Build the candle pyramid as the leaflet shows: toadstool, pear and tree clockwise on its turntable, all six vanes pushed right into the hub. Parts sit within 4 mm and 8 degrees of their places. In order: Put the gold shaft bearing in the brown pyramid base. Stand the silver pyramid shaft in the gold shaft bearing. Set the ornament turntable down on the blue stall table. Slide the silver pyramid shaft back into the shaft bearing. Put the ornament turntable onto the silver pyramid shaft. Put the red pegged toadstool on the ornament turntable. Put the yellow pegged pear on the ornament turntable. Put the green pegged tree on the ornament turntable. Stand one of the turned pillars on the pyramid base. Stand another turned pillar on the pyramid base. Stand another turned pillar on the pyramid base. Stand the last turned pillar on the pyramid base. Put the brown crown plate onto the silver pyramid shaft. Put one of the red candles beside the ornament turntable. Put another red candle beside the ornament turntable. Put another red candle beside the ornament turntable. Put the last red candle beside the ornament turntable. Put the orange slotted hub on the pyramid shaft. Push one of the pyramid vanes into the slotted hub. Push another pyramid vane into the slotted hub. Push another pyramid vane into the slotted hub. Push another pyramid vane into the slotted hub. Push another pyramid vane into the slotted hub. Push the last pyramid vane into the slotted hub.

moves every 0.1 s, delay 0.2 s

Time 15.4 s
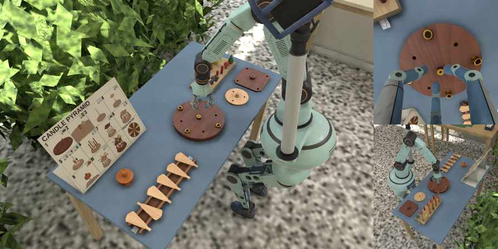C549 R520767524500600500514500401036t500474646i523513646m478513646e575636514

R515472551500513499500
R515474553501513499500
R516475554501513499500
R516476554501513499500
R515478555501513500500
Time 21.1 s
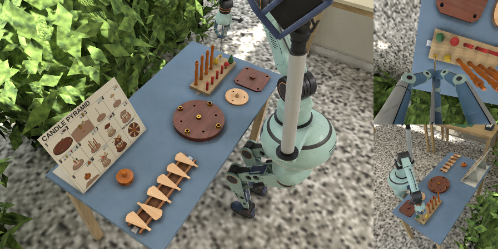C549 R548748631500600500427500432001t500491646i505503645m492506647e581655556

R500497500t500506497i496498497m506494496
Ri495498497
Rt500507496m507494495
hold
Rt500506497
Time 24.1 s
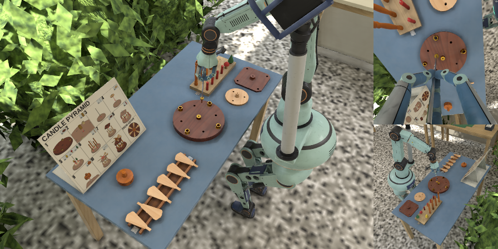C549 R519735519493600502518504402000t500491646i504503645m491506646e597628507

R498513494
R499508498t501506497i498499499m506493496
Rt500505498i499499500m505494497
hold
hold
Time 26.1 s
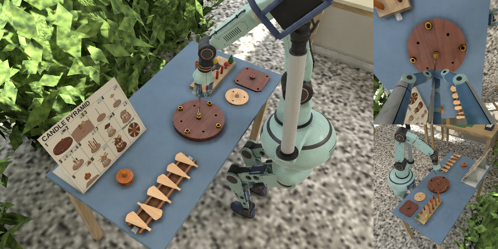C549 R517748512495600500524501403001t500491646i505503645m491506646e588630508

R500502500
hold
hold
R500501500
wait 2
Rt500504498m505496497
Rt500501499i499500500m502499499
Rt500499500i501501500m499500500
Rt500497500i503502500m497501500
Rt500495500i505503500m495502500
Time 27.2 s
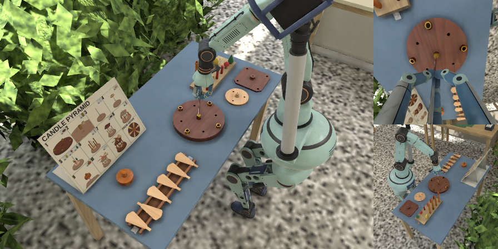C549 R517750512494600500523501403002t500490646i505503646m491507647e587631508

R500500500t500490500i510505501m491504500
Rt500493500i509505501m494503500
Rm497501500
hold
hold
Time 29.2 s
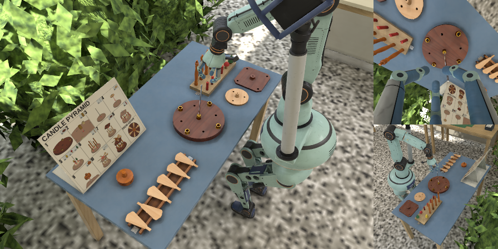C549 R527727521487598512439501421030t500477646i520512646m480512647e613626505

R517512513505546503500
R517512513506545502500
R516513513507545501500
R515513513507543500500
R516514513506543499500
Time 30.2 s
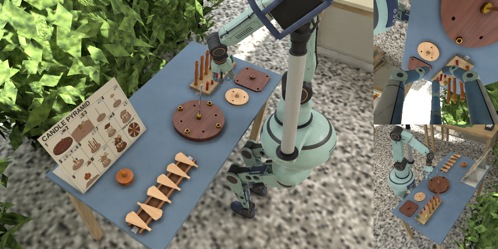C549 R546742536528592528426502568030t500477646i520512646m480512647e594629508

R514516514503540495500
R514516514502539495500
R515516514501539494500
R515517514501538494500
R515517514500538495500
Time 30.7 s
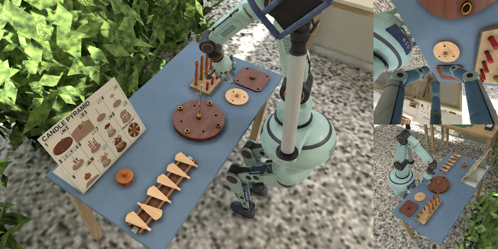C549 R554750543550587502494502600030t500477646i520512646m480512647e579635517

R515517513499537495500
R516518513498537495500
R516519514498536496500
R516520514497536496500
R515520513497536496500
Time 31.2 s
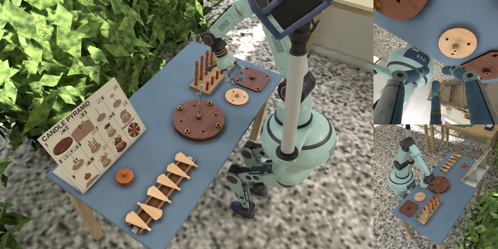C549 R562760549546581464561501579030t500477646i520512646m480512647e574643532

R516522513496536497500
R516526512496534498500
R515528511497531499500
R510526507498522499500
R505520504499511500500
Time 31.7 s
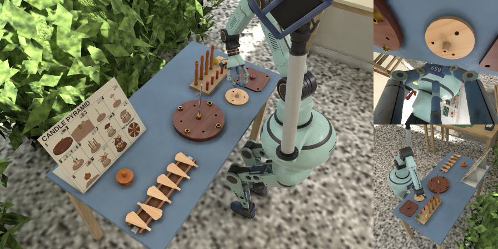C549 R569773556517575436597500526030t500477646i520512646m480512647e577653552

R502513502500505500500
R501507500
R500503499
hold
hold
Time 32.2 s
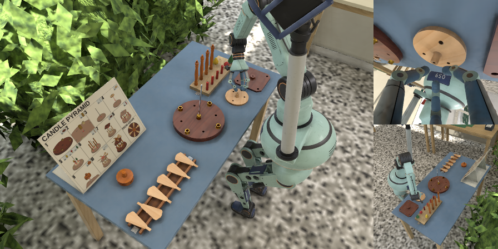C549 R571779557510574434599500515030t500477646i520512646m480512647e578657557

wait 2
Rt500497499i498499500m502499500
hold
Rt500496500
Rt500495500i498499500m502499500
Rt500494501i498499501
Rt500495500i498499500m502499500
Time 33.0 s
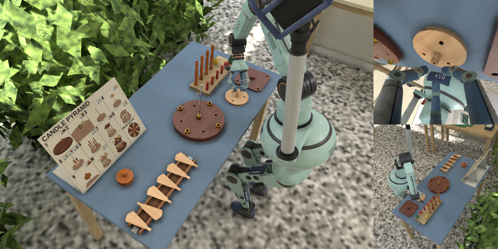C549 R571779557510574434599500515030t500473646i518511646m482511647e578657557

Rt500494500i498499500m502499500
Rt500496500i498498500m502499500
Rm502499500
Ri498499500m502499500
Ri498499500m502499500
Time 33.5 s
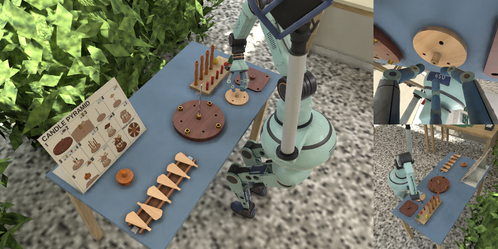C549 R571779557510574434599500515031t500465646i515509647m485509647e578657557

Ri498499500m502499500
Ri498499500m502499500
Ri498499500m502499500
Ri498499500m502499500
Ri498499500m502499500
Ri498499500m502499500
Ri498499500m502499500
Ri498499500m502499500
Ri498499500m502499500
Ri498499500m502499500
Ri498499500m502499500
Ri498499500m502499500
Rm502499500
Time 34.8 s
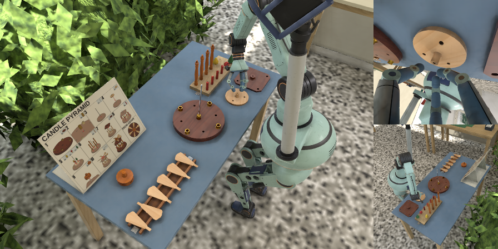C549 R571779557510574434599500515020t500465646i508505647m492505647e578657557

hold
R500501500
R500506501
R500512501
R500515500
R500514500
R500511500
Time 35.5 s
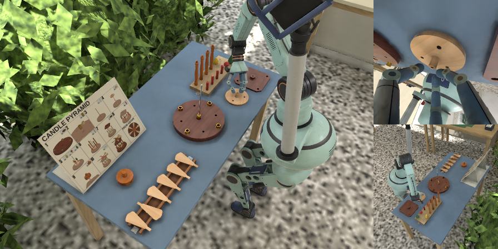C549 R571784557510574434599500515019t500465646i508505647m493505647e577660559

R500508500
hold
R500501500
Ri499499499
hold
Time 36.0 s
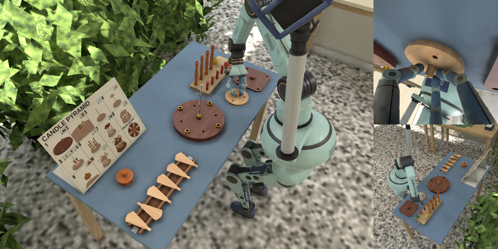C549 R571787557510574434599500515019t500465646i507504647m493504647e576663561

Rt500507501i498498498m502499498
Rt500504503i498499499
Rt500504503
Rt500505502
Rt500505501
Rt500506501
Rt500506501
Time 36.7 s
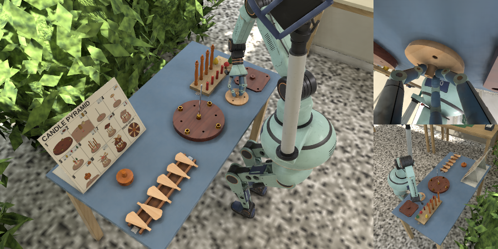C549 R571787557510574434599500515013t500472650i507503646m493504646e576663561

Rt500506501
Rt500507500
Rt500509499i498499499
Ri497497497m503497499
Ri496496496m504495498
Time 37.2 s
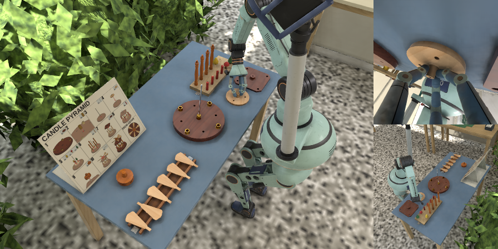C549 R571787557510574434599500515011t500477652i507505647m493506646e576663561

Ri495494496m504493498
R500499500i494492496m505492497
R500494500i495491496m505491496
R500489500
R500486500
R500486500
R500492500
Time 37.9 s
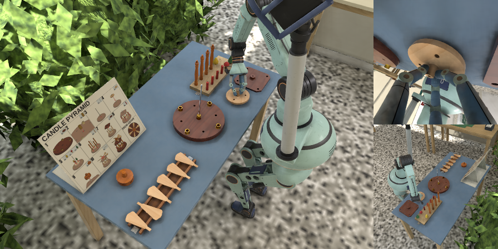C549 R571783557510574434599500515008t500475653i505503645m495502646e577660559

hold
hold
hold
hold
R498489499500499500500
R494477499500497500500
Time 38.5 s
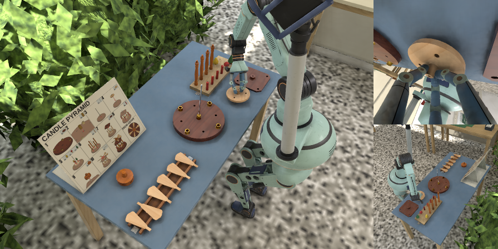C549 R571781557510574434599500515008t500475653i505503645m495502646e578658558

R486464496500491500500
R476455494500485501500
R467451490500480501500
R461450487500475501500
R459452483500472502500
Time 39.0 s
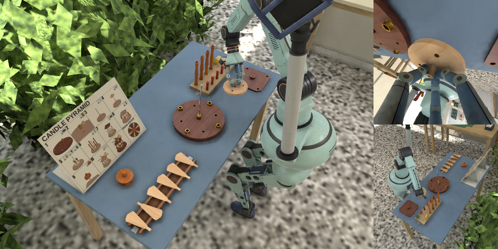C549 R561761554523575438594501535008t500475653i505503645m495502646e576648544

R458454480500471502500
R458456477499469502500
R458457474499468502500
R459458470498467502500
R459460466498465502500
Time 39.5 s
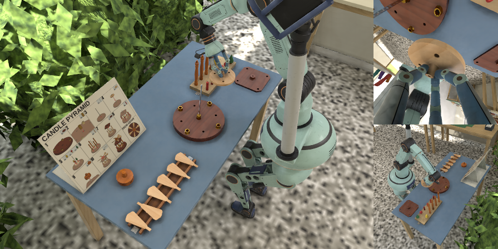C549 R540736543549577460560503580008t500475653i505503645m495502646e571642527

R461464462498464502500
R462467457498463501500
R467480455498465501500
R472494458498469501500
R481507471498480501500
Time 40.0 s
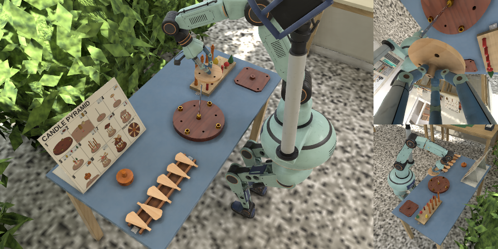C549 R521718522562578497497507600008t500475653i505502645m495502646e564642512

R491515486499492500500
R497514496499497500500
R499508499
R500503500
R500501500
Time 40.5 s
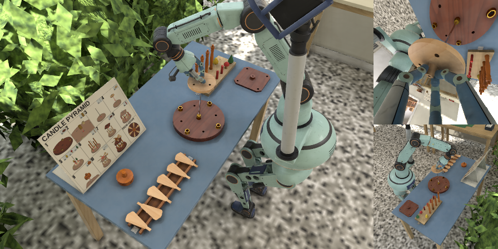C549 R516723514561579508477508597008t500475653i505502645m495502646e559645508

Ri501501501m500502500
Rm500503499
Ri502502501m499504500
Ri501499500m499501499
Ri500495498m500497498
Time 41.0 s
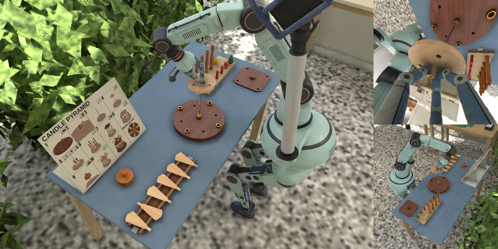C549 R516724514561579507477508597010t500478652i506506646m494506646e559645508

Ri499492498m501493498
hold
hold
R501500499501500502500
R501500498502500503500i499498499m501499500
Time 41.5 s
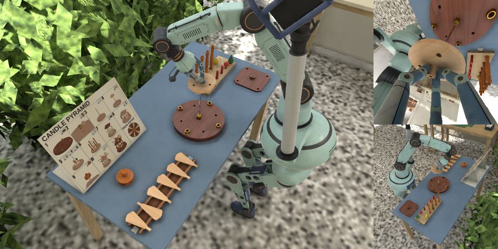C549 R516723514561579507477508597010t500477652i506505646m494504645e559645508

R501500498503500504500i498497498m502498500
R501501498502500504500i498496498m504497500
R501501498502500504500i498493497m503496499
R501500498502500504500i498492497m504494498
R501502498i497491497m503493497
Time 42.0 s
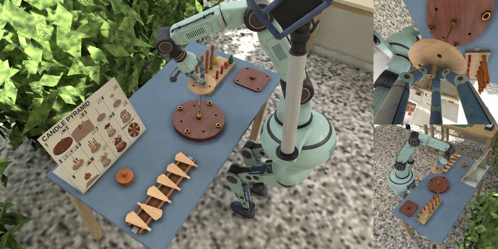C549 R516724513555583510477503597009t500477652i506505646m495504647e563642507

R500504499
R499507500
R499510500i501500501m500502499
R500516500i504501502m500505500
R500521501i509500503m501505499
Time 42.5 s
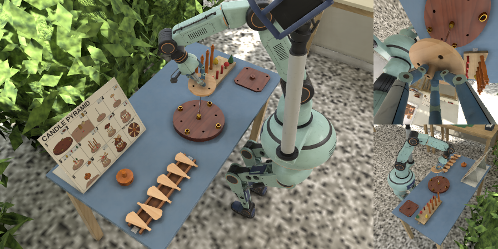C549 R516726513554584511477502597008t500475653i501504644m493501646e563642507

R499531501i512498504m503502500
R499541501500500501500i513499506
R500546501i513499506
R501540502t500503499i502499500
R502530502i497499498
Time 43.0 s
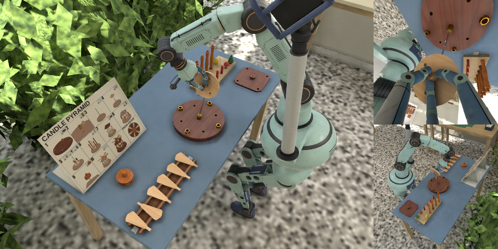C549 R515739513555583512477501597011t500481651i509504647m489503647e558646507

R502529503i496499498m500501500
R501531503m498501501
R500530502t500504499
R501530502
R502530502t500505499
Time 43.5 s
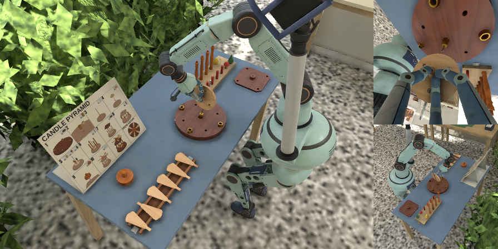C549 R515755513554584511477501597008t500481651i507503646m492504646e552651507

R501530502
R500529502i499500500m500501500
R501529502
R504532502m506504500
R505532502
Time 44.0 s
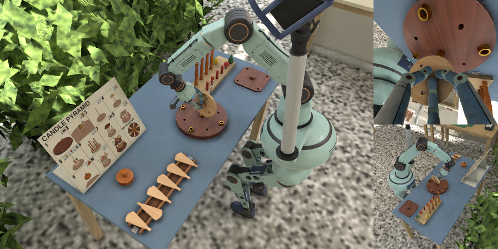C549 R514766513555583512477501597015t500484651i506503646m477495646e545657508

R504521502t500501500
R502507500
Rm499501501
Rm499501501
Rm500501501
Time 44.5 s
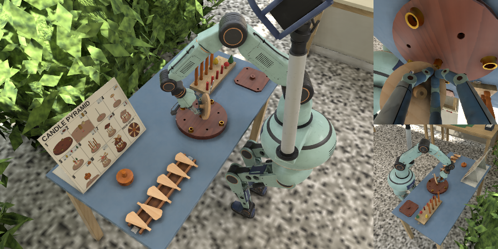C549 R515775514554584512477501597004t500486650i506503646m492504646e543661508

hold
Rm500501500
Rm501501500
hold
Rm501501500
Rt500495499
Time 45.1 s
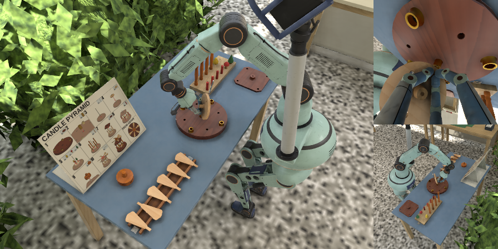C549 R515775514553584511477501597004t500486650i507503646m493504646e543660508

Rm501501500
Rt500495499
Rt500495499
Rt500495499m502501500
Rt500495498
Rt500495498m502502500
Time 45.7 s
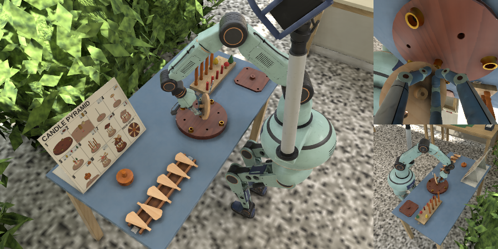C549 R515775514553584511477501597008t500480649i507503646m493504646e543660508

Rt500495498
Rt500493499m501501500
Rt500491500
Rt500490500
hold
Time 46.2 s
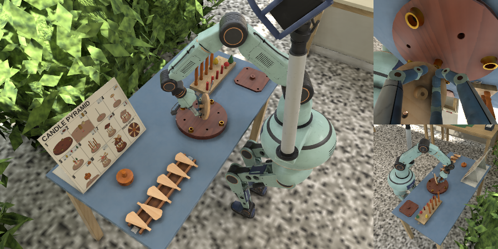C549 R515775514553584511477501597014t500471646i507503646m494505646e543660508

hold
R500500502
R500500503500499500500
R500500503
R500499503501499500500
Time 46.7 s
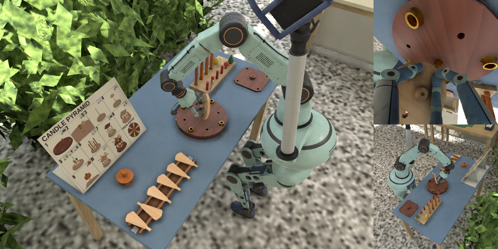C549 R515775514553584511477501597020t500462646i507503646m494505646e543660508

R500499504501499500500
R500499503500499500500
R500500502500499500500
hold
hold
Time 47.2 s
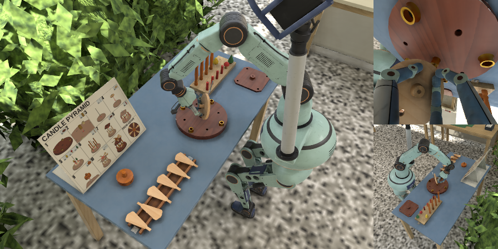C549 R515774516553584513475501597020t500462646i507503646m494505646e543660509

Rt500501500
hold
Rt500500501
R501500500
hold
Rt500500499
hold
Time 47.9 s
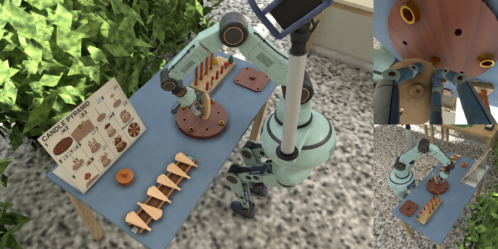C549 R515774516553584513475500597020t500463647i508503646m494505646e543660509

Rt500500498
Rt500500499
R501499500t500500501
R501497500
R502495499
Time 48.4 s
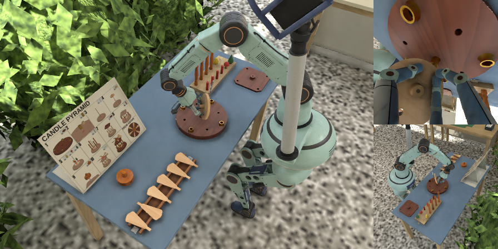C549 R515774516553584513475500597020t500463646i508503646m494505646e543660509

R502494499
R502493499
R502493499
R502494499
R502495499
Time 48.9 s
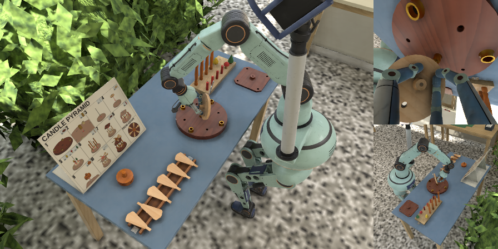C549 R516771515553584513475500597020t500463647i508503647m495505646e545658508

R502494499
R502494499
R502494499m501501500
R502493499
R502493499
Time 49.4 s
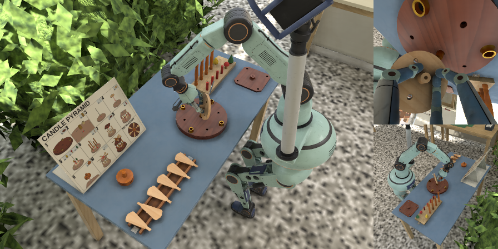C549 R517768515553584513475500597020t500463647i508503647m495506646e547656508

R502494499
R501496499
hold
hold
hold
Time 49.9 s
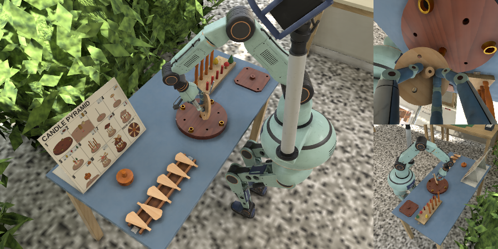C549 R517765514553584513475500597020t500463647i508503647m495506646e548654508

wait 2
Rt500505502m499497499
hold
Rt500505502m500497499
Rt500505502m500496499
Rt500505502m501495499
Rt500506501m502494498
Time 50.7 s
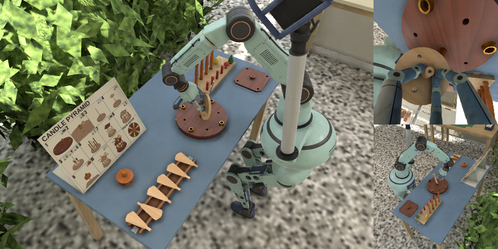C549 R517765514553584513475501597016t500467650i508503646m494504646e548654508

Rt500506501
Rt500507500m503498498
Rt500509500m503500499
hold
hold
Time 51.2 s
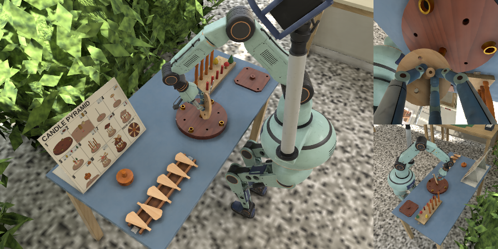C549 R517765514553584513475501597012t500472652i508503646m495501645e548654508

hold
hold
R500499500
R498498500
R496498499m500500499
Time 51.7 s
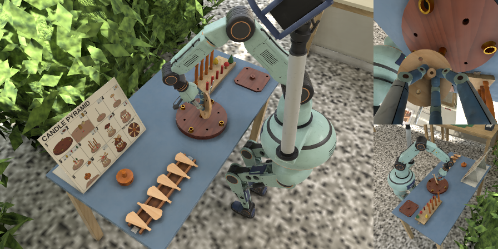C549 R517765514553584513475501597011t500475652i508504647m495503646e548654508

R495497499
R494496498m500499499
R494495498m501497499
R492494498m502495498
R491494498m503494498
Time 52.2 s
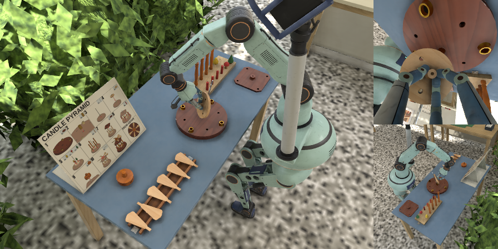C549 R514763513553584513475500597011t500476652i508504647m494505646e548655507

R491494498m504493498
R492495498
R494496499
R496497499
hold
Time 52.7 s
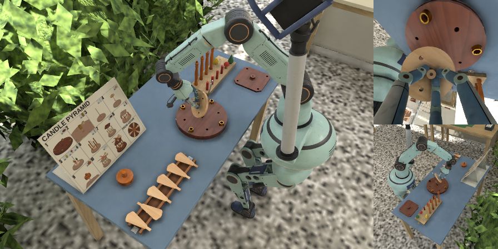C549 R510760512553584513475501597011t500475652i508503647m494503646e547656506

hold
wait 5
R491496496499497502500
R482494491498492506500
R475496485495484511500
R472499481491477516500
